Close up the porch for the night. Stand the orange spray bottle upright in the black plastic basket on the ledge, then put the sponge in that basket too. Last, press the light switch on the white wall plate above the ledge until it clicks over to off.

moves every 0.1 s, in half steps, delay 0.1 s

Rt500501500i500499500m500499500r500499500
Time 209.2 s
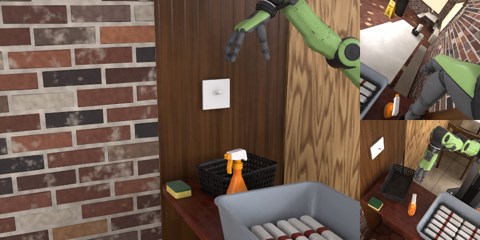C513 R551523550500600500406500465096t515488623i521606624m504606625r487607622e627523566

R496502500500502502500t500509501i500491501m500491500r500491500
R492504499500504502500t500511501i500487501m500488500r500488500
R484510500499508506500t500514501i500487501m500488500r500488500
R482516502499512508500t500506500i500495500m500495500r500495500
R478522504497516512500t500505500i500496500m500495500r500495500
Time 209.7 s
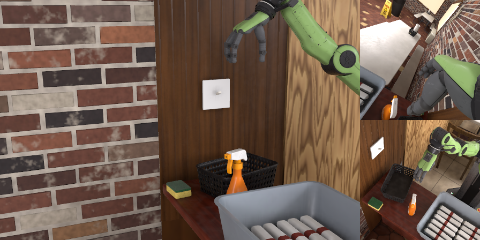C513 R549524551497600500405497469077t515501624i521591626m504594625r488594622e623528564

R479526506494516516500t500504500m500498500
R481530508494518520500t500514500i500493500m500495500
R483534510492520521500t500504500i500498500m500499500
R485542511490522523500t500497500i500501500m500499500
R489550513488522523500
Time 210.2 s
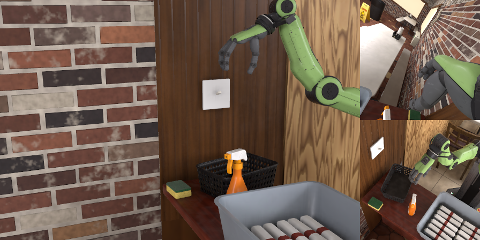C513 R543532552480598496403480486062t515511624i521586626m504589625r488590622e611550562

R494556516486524523500
R500558518486524523500
R504562520486524523500
R508564521484522523500
R512568523482522522500
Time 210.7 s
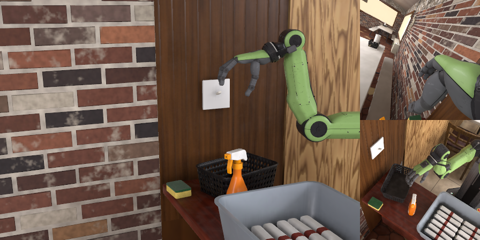C513 R541547557458590490409459511070t515504624i521589626m504590625r488590622e606580565

R514570523482522524500
R516572524482520524500
R516570526482518522500
R516562524484514519500
R514554519486510515500
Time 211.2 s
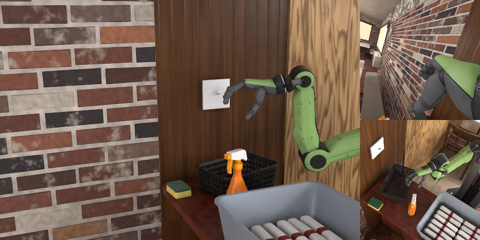C513 R544565563438577485424445534070t515504624i521589626m504590625r488590622e612609577

R511536511491506509500
R506516505496502504500
hold
hold
R498500500m500499500r500499500
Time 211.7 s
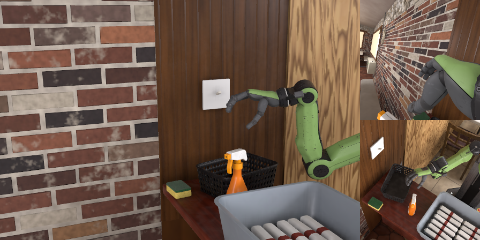C513 R546571565432572484429442540070t515504624i521589626m504590625r488590622e618619585

R498512498494502495500t500509500i500491500m500491500r500491500
R497526492487504489500t500505500i500498500m500499500r500494500
R495540487482506482500t501516499i500492499m500496499r500495500
R493546485480506480500t500504500i500496500m500495500r500496500
R496554483478508478500t500502500m500495500
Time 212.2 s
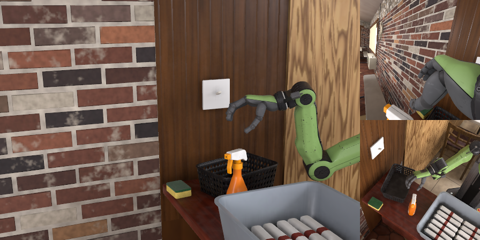C513 R545578563439576478425453547053t516515624i521582625m504585625r488583622e618619583

R498556484476510476500t499499500i500499500m500499500
R499562488478512476500t500512498i500493499m500499499
R497564492480514476500t500499500i500499500m500498500
R495562493480514480500t500497500i500501500
R491552493479514484500
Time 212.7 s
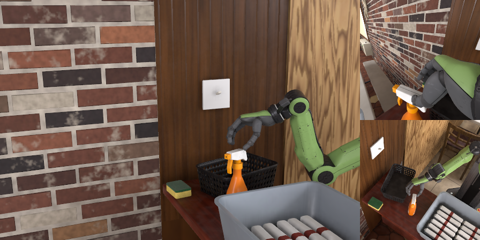C513 R545592560452582469424478561042t515521624i521576625m504580625r488580622e619623580

R491538493483512486500
R493526493487510489500
R494516495491508493500
R494512497492506495500
hold
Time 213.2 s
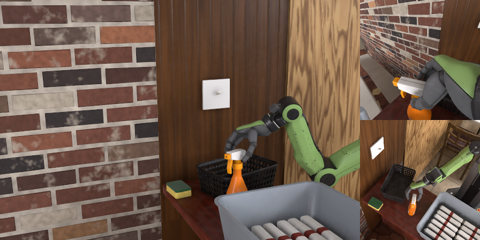C513 R543602558457582462429496571050t515515624i521579625m504579625r488580622e620624577

hold
R500500498500500500500
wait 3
Rt500505500i500495500m500495500r500495500
hold
Ri500495500m500495500r500495500
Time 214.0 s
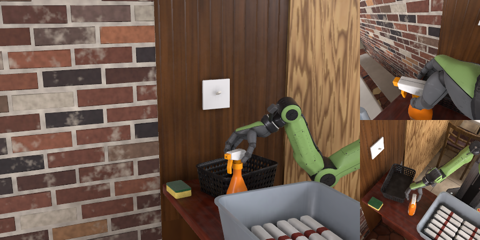C513 R543602557458582461430498571048t515515624i521578625m504578625r488579622e620624577

Rt500504500i500496500m500495500r500495500
Ri500496500m500495500r500495500
Rt500503500i500496500m500495500r500495500
Rt500503500i500496500m500495500r500495500
Rt500504500i500496500m500495500r500495500
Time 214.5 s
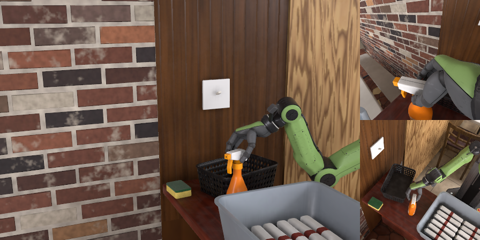C513 R543602557458582461430498571033t515521624i521570625m504569625r488570622e620624577

Rt500499500i500496500m500495500r500495500
Ri500496500m500495500r500495500
Ri500496500m500495500r500495500
Ri500496500m500495500r500495500
Ri500496500m500495500r500495500
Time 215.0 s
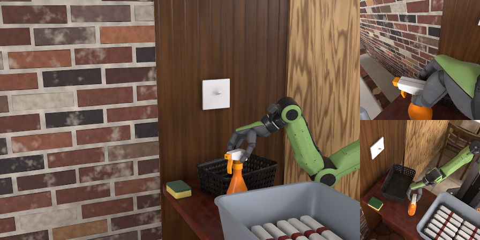C513 R543602557458582461430498571027t515521624i521564625m504561625r488562622e620624577

Ri500496500m500495500r500495500
Ri500496500m500495500r500494500
Ri500495500m500501500r500494500
Ri500495500r500494500
Ri500495500m500502499r500500499
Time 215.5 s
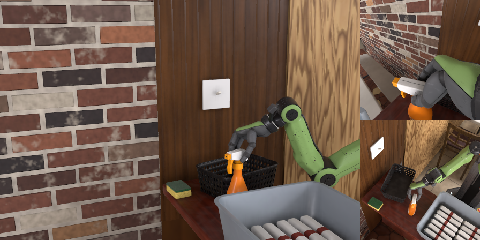C513 R543602557458582461430498571023t515520624i521558625m504557626r487555622e620624577

Rt500504500i500498500m500499500r500498499
R502500500t501517497i500494497m500495498r500497499
Rt502530492i499487494m500492497r501496498
Rt503538486i499481490m500490495r501493497
R500490500t503536487
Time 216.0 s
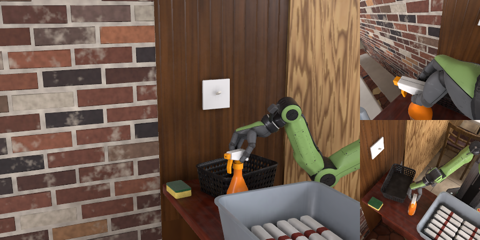C513 R543602557458582461430498571020t515522624i521556625m504557625r487554622e620625577

R500472500498500500500t503537487i500479491m501488495r501494498
R498446502498502502500
R493422505496502504500i502478490
R488408517495504506500
R479400530495506506500
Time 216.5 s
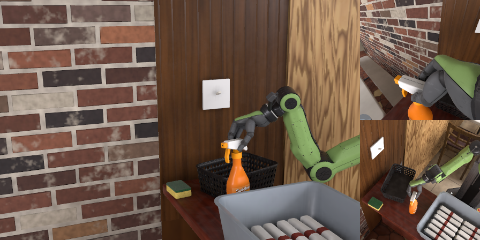C513 R541591558456581460431498572018t517523625i522556626m504556625r488553622e616618576

R475406548496510504500t500537486i496479490
R477418566496514502500
R484440583498518500500
R492464598502520500500
R500488604504522498500
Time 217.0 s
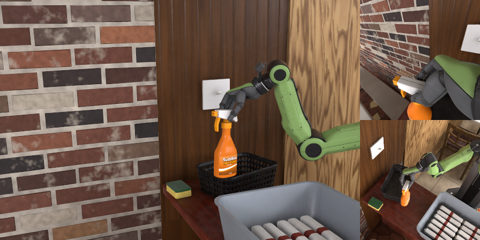C513 R535572575451579463439499580018t516522625i525555625m504556625r488554622e609600580

R506500607504524496500
R510506605502524496500
R514508602502526498500
R515506590500524498500
R515504572500520498500
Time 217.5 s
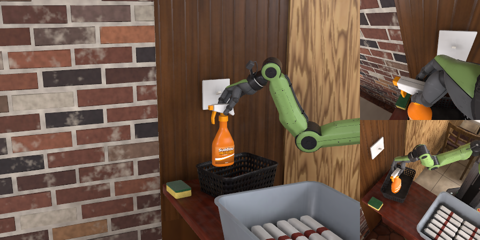C513 R536573603446581477458498591018t516522625i525555625m504556625r488554622e612597595

R511502547500514498500
R508500521
hold
hold
hold
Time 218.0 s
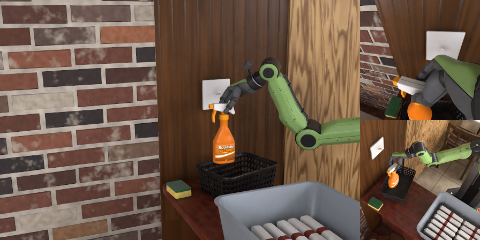C513 R538574611446582481465499594018t516522625i525555625m504556625r488554623e614597602

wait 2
R504494498
Ri495479489r501493497
R504494498
R504494498
Rt502537486i498479490m501488494
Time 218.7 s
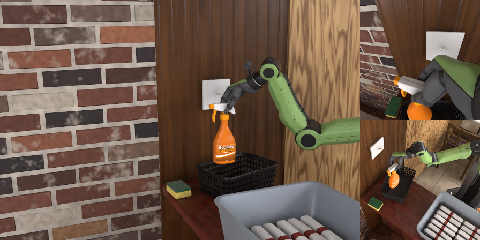C513 R538574611445582481465499594018t516523625i521556625m504556625r488553622e614597602

R502496498
R502504498
R500516498500502500500
R500526500500504500500
R500534500500506500500
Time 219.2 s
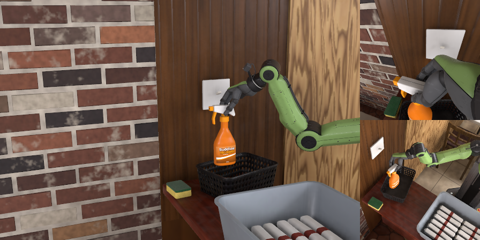C513 R538576611445582482466499594018t516522625i524555625m505556625r488553622e615598602

R502544500500508500500
R502552500500508500500
R502556500500508500500
R502554498500506500500
R502548498500504500500
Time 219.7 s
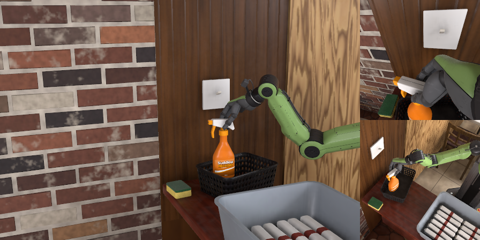C513 R537590612444582486473498596018t516522625i524555625m505556625r488553622e619607604

R502538498500504500500i496478489m500489494
R502528498
R502520498500502500500
R502514498i499479490
R502508498
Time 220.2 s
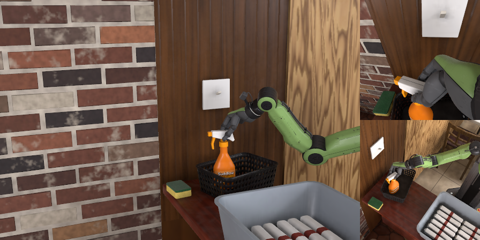C513 R537599612444582488476498597018t516523625i520556625m504555624r488553622e622613606

R502502498498502500500
hold
hold
Rt502538485i500480491m500491496
R502500498t501529491i500484493m500493497r500496498
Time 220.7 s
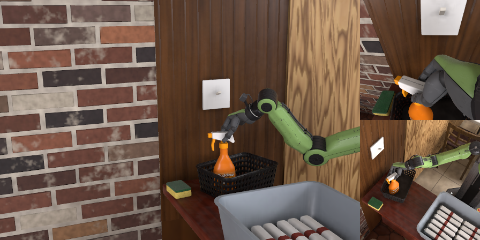C513 R537601612444582488477498597018t516523625i519556625m504555624r488552622e623614606

Rt500510498i499495498m500498499r500499499
Rt500499500i497501500m500501500r500501500
R500500498500498500500t500498500i500502500m500502500r500502500
Rt500497500i499503500m500503500r500503500
R500498500t500497500i499504500m500504500r500504500
